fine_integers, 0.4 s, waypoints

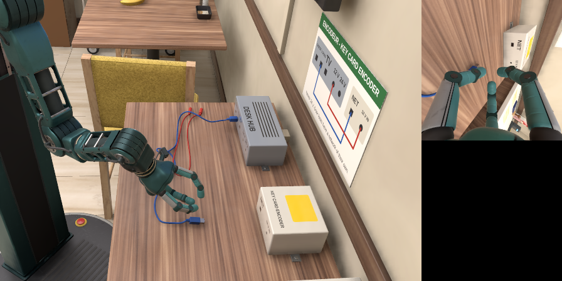R 540 54 76, 74 31 -59, 67 -25 70, 25, tips 0 -21 152, 18 10 152, -18 10 152. Base. Camera 887 -583 855, -35 70 -62, 87 49 7
54011,5376,7590,19130,17138,12304,2517,0,-2128,15239,1777,1026,15210,-1806,1043,15230,0,0,0

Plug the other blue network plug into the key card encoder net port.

54115,4332,6860,22311,15104,13785,2566,0,-2091,15259,1819,1019,15222,-1847,1035,15242,3,0,4
